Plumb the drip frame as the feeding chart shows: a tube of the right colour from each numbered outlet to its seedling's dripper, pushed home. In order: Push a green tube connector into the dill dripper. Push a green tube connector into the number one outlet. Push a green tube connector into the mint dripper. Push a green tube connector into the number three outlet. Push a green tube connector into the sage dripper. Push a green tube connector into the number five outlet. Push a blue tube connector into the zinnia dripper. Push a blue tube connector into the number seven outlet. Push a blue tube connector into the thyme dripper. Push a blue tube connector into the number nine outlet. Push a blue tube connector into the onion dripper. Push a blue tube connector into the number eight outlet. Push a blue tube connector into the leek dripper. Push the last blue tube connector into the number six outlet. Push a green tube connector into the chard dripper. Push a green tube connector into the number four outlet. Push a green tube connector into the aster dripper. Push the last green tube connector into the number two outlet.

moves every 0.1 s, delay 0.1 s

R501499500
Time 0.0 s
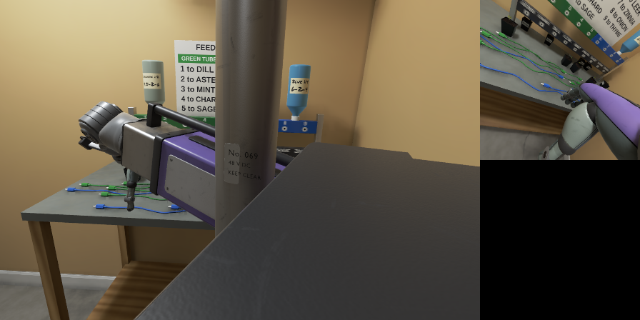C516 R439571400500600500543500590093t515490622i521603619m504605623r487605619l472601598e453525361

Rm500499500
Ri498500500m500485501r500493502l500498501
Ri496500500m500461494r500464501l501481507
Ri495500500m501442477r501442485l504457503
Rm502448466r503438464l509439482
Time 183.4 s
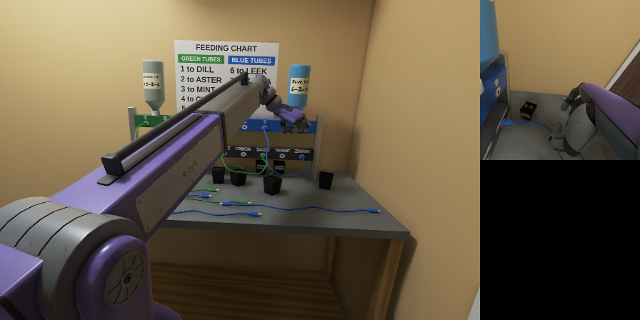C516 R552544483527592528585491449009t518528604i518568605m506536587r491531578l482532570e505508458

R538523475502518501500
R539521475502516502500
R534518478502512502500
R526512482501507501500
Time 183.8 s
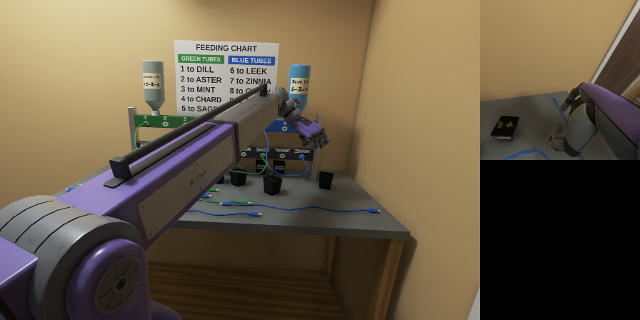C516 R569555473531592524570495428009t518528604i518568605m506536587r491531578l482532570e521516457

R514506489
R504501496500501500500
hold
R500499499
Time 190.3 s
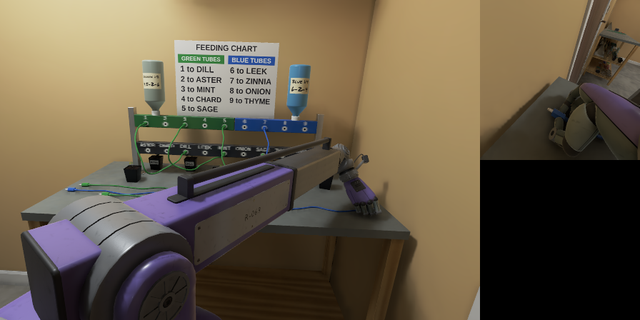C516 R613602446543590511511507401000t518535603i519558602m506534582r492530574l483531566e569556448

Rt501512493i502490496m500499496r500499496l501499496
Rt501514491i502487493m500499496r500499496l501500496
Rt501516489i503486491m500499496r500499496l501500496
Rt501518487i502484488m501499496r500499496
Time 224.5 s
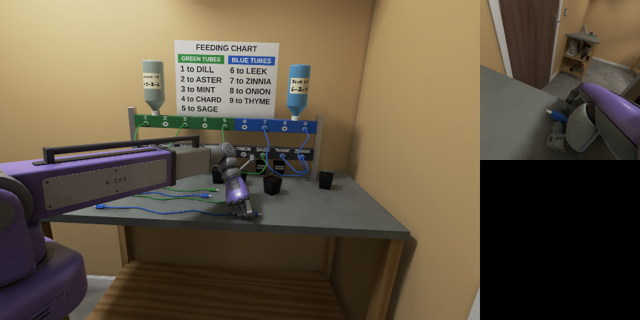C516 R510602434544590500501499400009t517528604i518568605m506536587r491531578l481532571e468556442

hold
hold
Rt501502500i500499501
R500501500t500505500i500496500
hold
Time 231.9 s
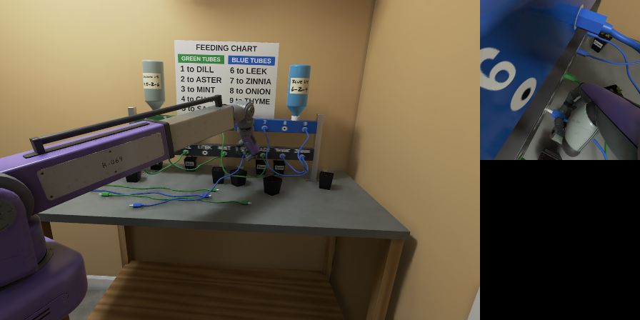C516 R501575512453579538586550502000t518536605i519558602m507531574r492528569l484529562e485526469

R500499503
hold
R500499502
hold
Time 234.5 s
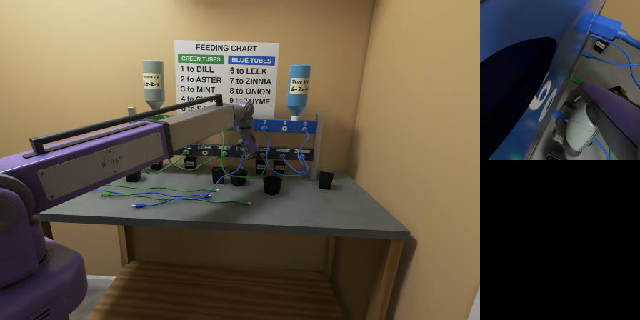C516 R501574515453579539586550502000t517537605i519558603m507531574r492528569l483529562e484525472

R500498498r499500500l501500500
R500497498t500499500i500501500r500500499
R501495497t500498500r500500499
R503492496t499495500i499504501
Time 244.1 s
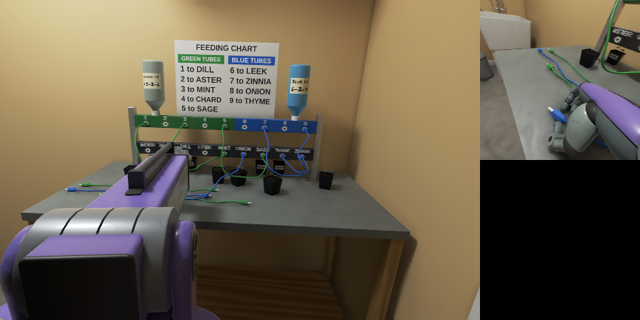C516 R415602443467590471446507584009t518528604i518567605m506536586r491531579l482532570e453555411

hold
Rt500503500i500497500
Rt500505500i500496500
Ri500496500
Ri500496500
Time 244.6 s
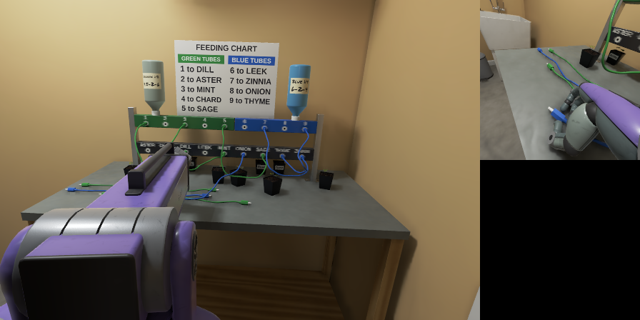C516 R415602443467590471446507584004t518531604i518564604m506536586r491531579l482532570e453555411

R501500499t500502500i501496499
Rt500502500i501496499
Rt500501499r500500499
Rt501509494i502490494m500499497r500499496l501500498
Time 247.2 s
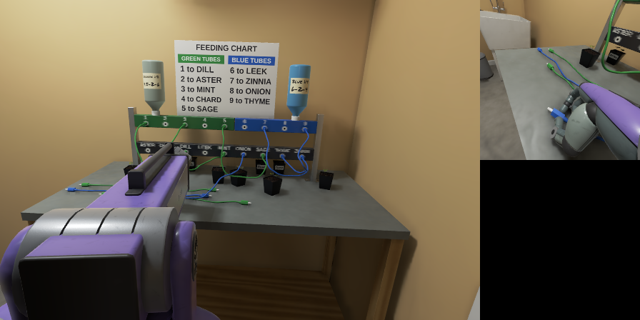C516 R416602443467590471446507584000t518536604i519558603m507532572r492529568l483530561e453555411

R509469503498506499500
R514460505497510499500
R519453507497514499500
R522451508497517499500
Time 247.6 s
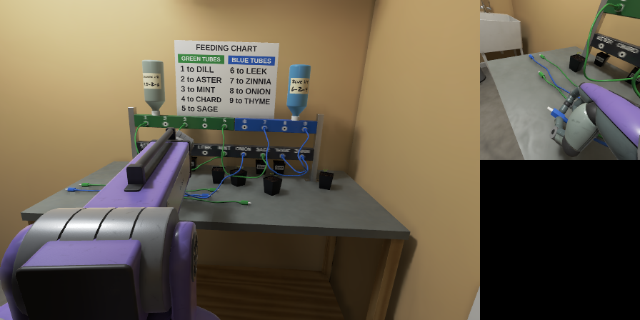C516 R420588445465589472456511589000t519537604i519558603m507532572r492529568l483530561e454545411

R525452509497518499500
R527454509498519499500
R529456509498519499500
R530458509498519500500
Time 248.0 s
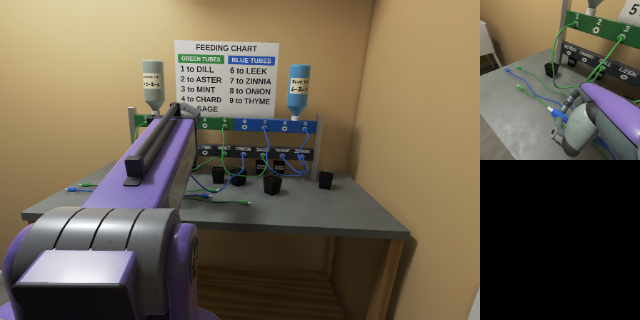C516 R430568450460589479482515597000t519537604i519558603m507532572r492529568l483530561e459528409

R531462510498519500500
R533464510498520500500
R536466511498520500500
R538469511498519500500
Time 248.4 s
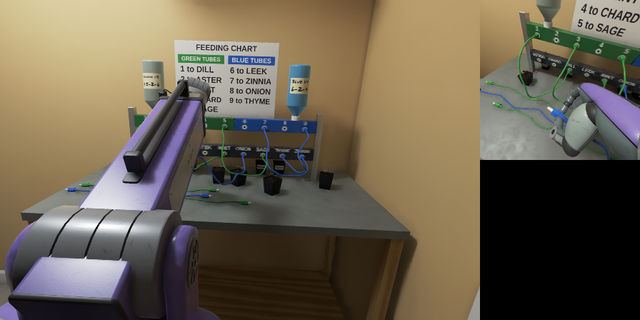C516 R443552455455588489510518598000t519537604i519558603m507532572r492529568l483530561e465514409

R542473512498519500500
R547476513498520500500
R551482513498519500500
R553486514498519500500
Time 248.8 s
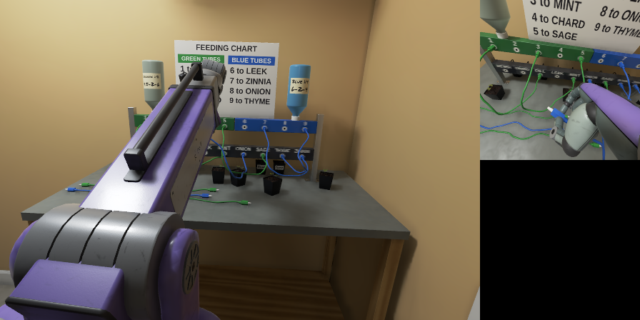C516 R461541461452588499537521591000t519537604i519558603m507532572r492529568l483530561e474504412

R554491515498518500500
R554496515499518500500
R555500515499518500500
R556502516498518500500
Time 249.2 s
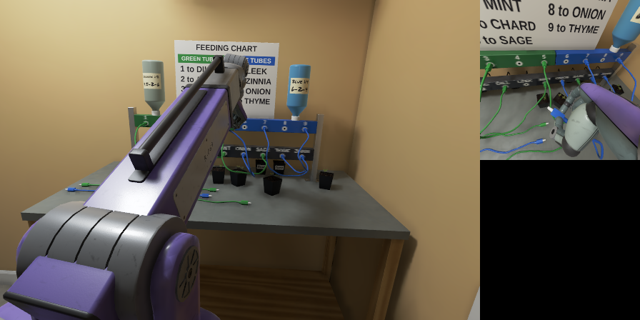C516 R484538469453588509559524577000t519537604i519558603m507532572r492529568l483530561e486499417

R555503517498518501500
R554504517499519501500
R553504518499519501500
R552504519499519501500
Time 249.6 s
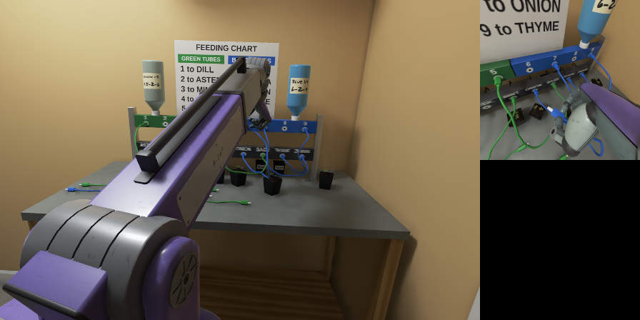C516 R507539477455587519577527558000t519537604i519558603m507532572r492529568l483530561e500499425

R550505521499520501500
R549506522499520501500
R546506525499519501500
R545507529499519501500
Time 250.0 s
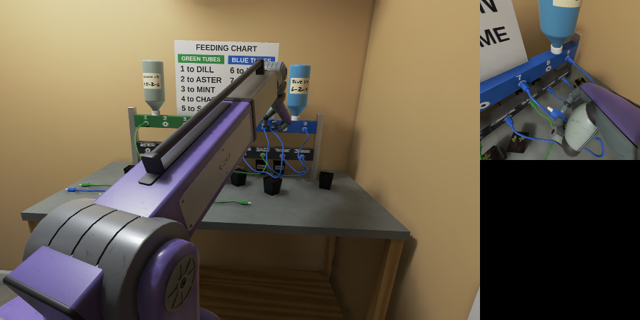C516 R527541488459586530589531534000t519537604i519558603m507532572r492529568l483530561e513499436

R536508529500515501500
R527507528500511501500
R516506521500507501500
R508504514
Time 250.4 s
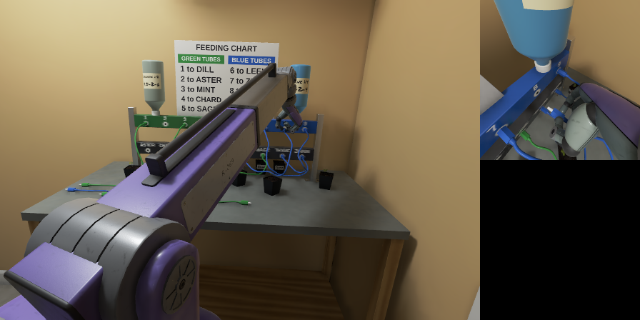C516 R541544501463586536593533516000t519537604i519558603m507532572r492529568l483530561e523500451

R502501507
hold
R500499499
hold
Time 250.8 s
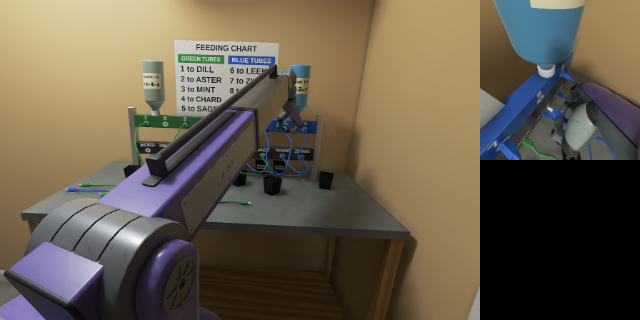C516 R542545503464586537593533514000t519537604i519558603m507532572r492529568l483530561e525501456

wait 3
R499498498
hold
R500499498
hold
hold
R501498500
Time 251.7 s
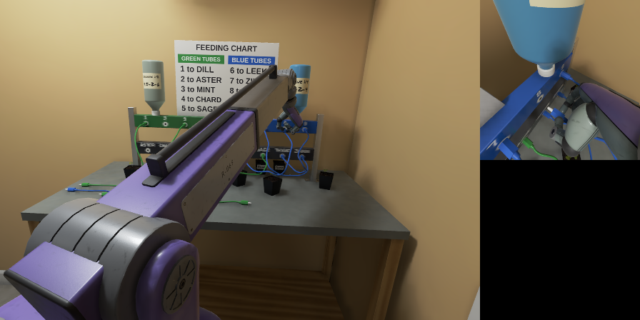C516 R542545503464586537593533514000t519537604i519558603m507532572r492529568l483530561e524502455

R501498502501501500500
R502499503
R502500504500501501500
R502499504500501501500
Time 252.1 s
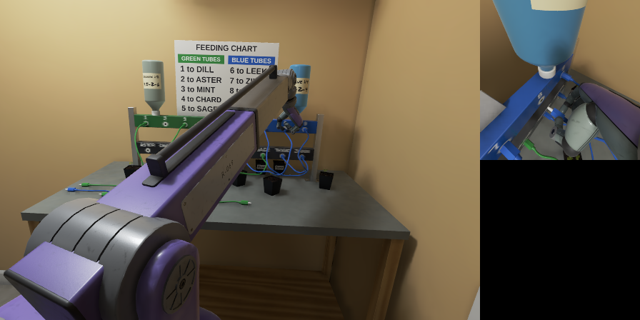C516 R542545505464585538593533514000t519537604i519558603m507532572r492529568l483530561e525502456

R502499504
R502499504501501500500
R502499504
R502499503
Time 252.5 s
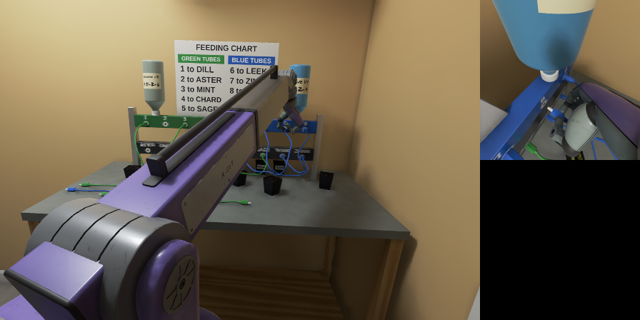C516 R543545507464585539593534512000t519537604i519558603m507532572r492529568l483530561e526502459

R501499503
R501499503
R500499503
R500499502
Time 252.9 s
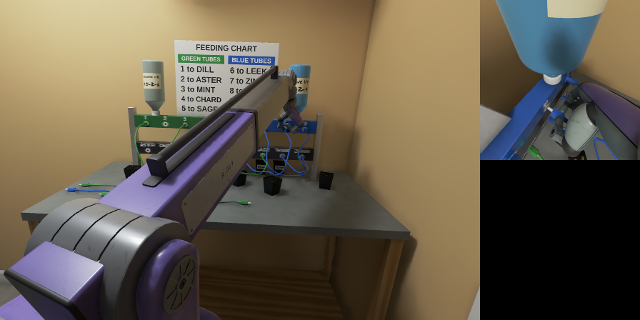C516 R544545509464585539593534512000t519537604i519558603m507532572r492529568l483530561e526502460

R500499502
R501498503
hold
R500499499
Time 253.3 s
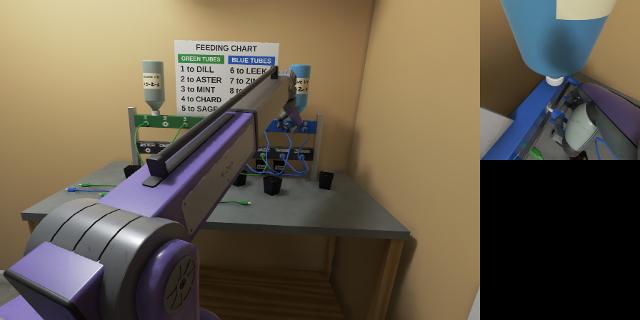C516 R544545510464585539593534512000t518537604i519558603m507532572r492529568l483530561e526502462

hold
hold
hold
hold
hold
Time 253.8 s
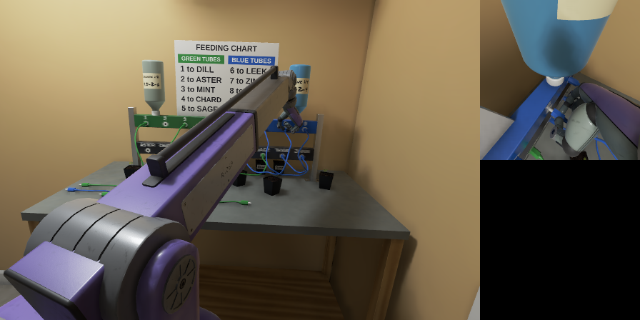C516 R544546510464585539593534512000t518537604i519558603m507532572r492529568l483530561e526502462

hold
R500497500
R499495502
R498495503
R498496505
R498497506
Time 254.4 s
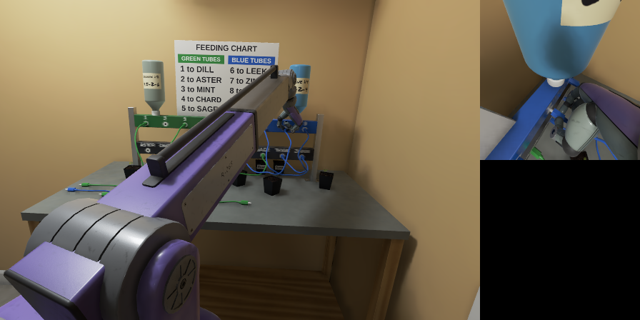C516 R543545511464585539593534512000t518537604i519558603m507532572r492529568l483530561e526501462

R498498507
R497498508
R497499509
R497499508
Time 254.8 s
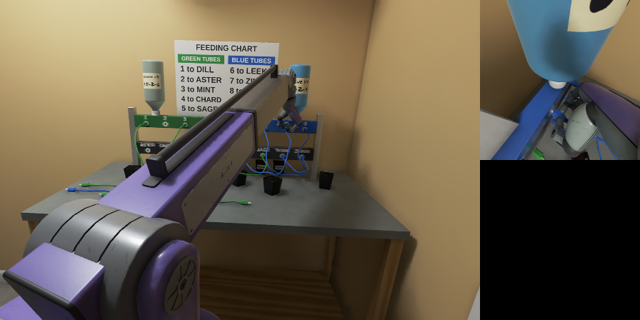C516 R543545512464585539593534512000t518537604i519559604m507532572r492529568l483530561e526501464

hold
hold
hold
R498499501500500500500t502509494i502490494r500500498l500500502
R500498497t501500500i500499500r500501500l500501500
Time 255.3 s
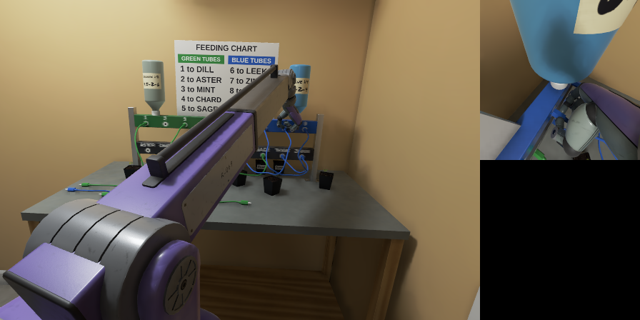C516 R544545513464585539593534511000t517537604i519559604m507532572r492529568l483530561e526501465

R500498497500500500500t500499500i500501500r499500500l501500500
R500498498r499500500l501500500
R500497498t499499500i500501500r500499500
R501495497t499498500
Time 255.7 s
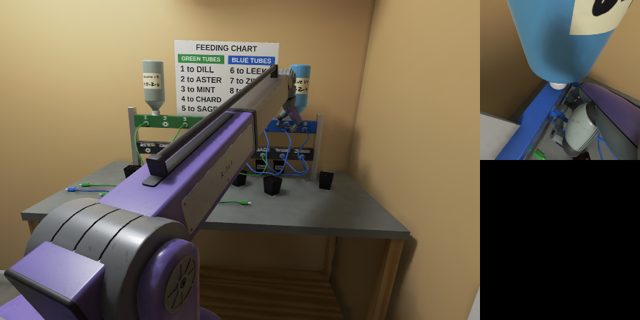C516 R544544512464585539593534511000t518536604i519561604m507532572r492529569l483530561e526501464

R503491495t499494501i499504500m500500501
R504489494t500493500i499507501m500502505r500501503l500501504
R503492495i499506501m500501506r499502505l500501505
Rm500501505
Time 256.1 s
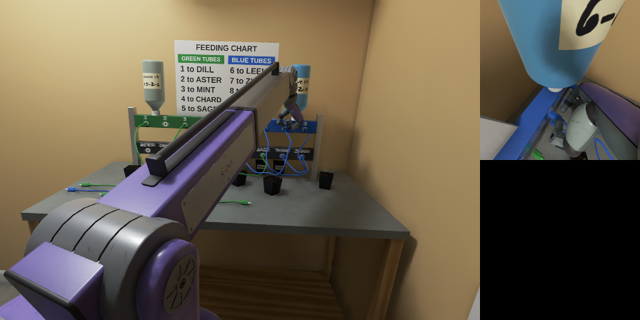C516 R545542511464585539593534511003t517531605i518564605m507532573r492528570l483529562e527498463

Rm500503509r499502505l500502505
Rr500501503l500502504
R500497497m500502507r500501503l500502504
R500492491m499501503
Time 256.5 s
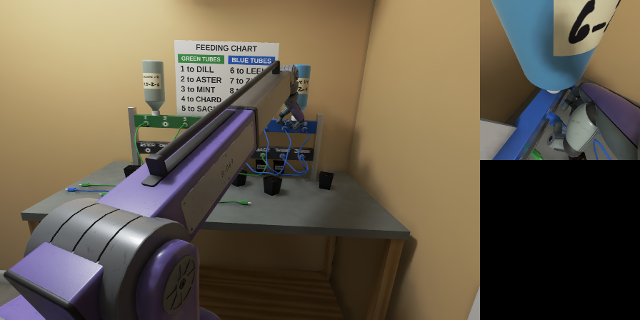C516 R545541511464585539593534511008t517528604i517568605m507535583r491531576l482531568e527498462

R499485484500500499500m499501502l500501502
R490480478500499498500
R478478475501496497500
R465480477501492497500m500500501
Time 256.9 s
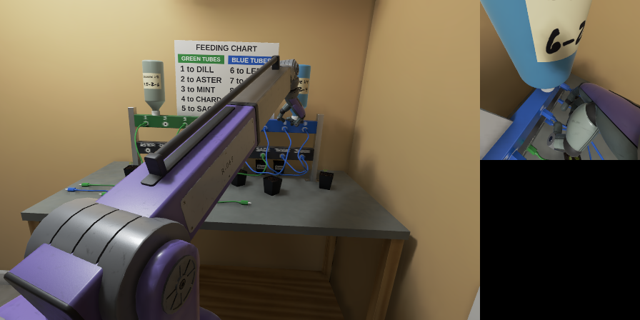C516 R544536505465585539594533512009t517528604i518568605m506536586r491531578l482532570e525494457

R455484480500490497500
R450489485500489497500
R447492487500489497500
R447494489500489497500
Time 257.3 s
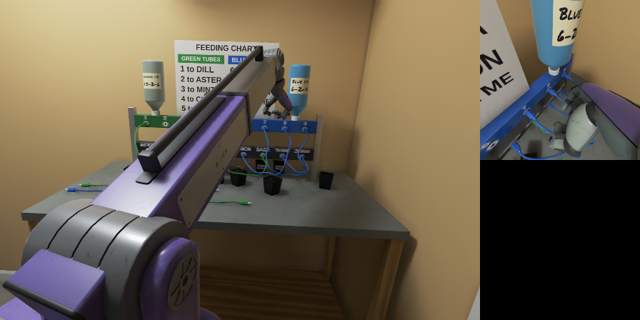C516 R526530496465587536593528524009t517528604i518568605m506536587r491531578l482532570e510489446

R446496490500489497500
R446498491500489498500
R446498490501489498500
R446499490501489498500
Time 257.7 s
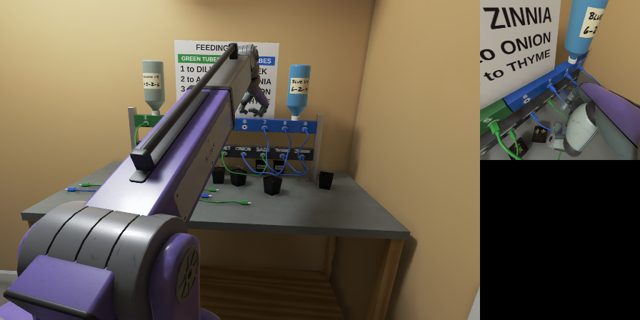C516 R503528491464588530589523539009t517528604i518568605m506536587r491531578l482532570e492489440

R446500490501489498500
R448501490501490499500
R448501489501491499500
R447502488501491499500
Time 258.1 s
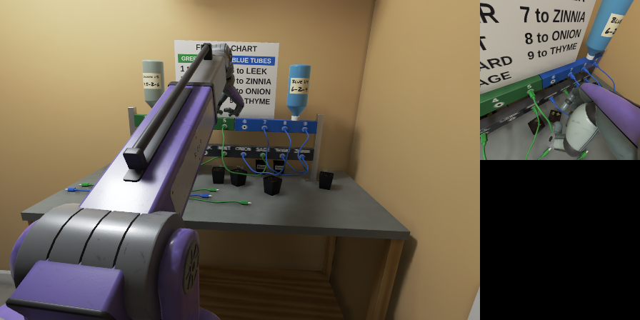C516 R477529486463589526582519554009t517528604i518568605m506536587r491531578l482532570e470491432

R448503488501491499500
R447505489502490499500
R447506489502490499500
R448508489502490499500
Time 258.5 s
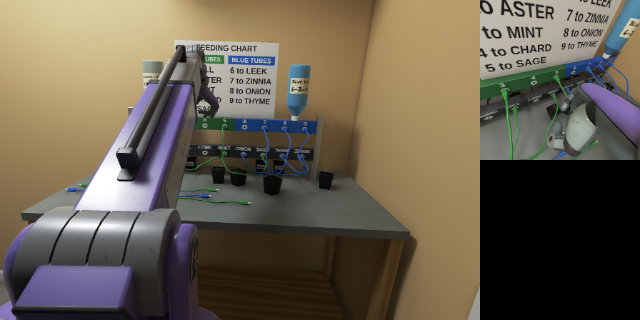C516 R457530482462590523576516563009t517528604i518568605m506536587r491531578l482532570e458493427

R449509490502491499500
R449511490501491499500
R449513491501490499500
R449516492502489499500
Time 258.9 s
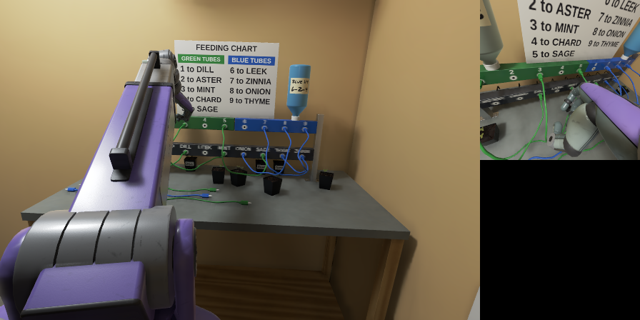C516 R434535477461590520567512573009t517528604i518568605m506536587r491531578l482532570e442498421

R450517493502489500500
R451519494502490500500
R451521494502490500500
R452523495502489499500
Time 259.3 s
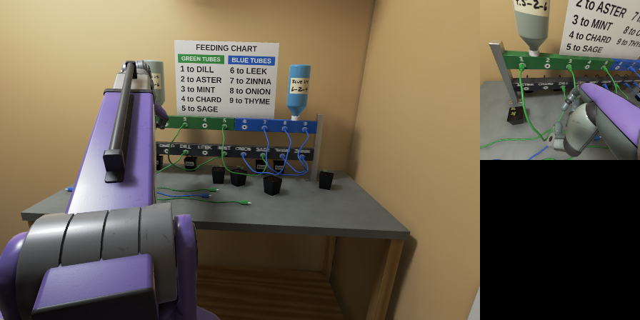C516 R413542473460590517555509583009t517528604i518568605m506536587r491531578l482532570e427505417

R453524496502488499500
R454526498502488500500
R454528498502489500500
R455529499502489500500
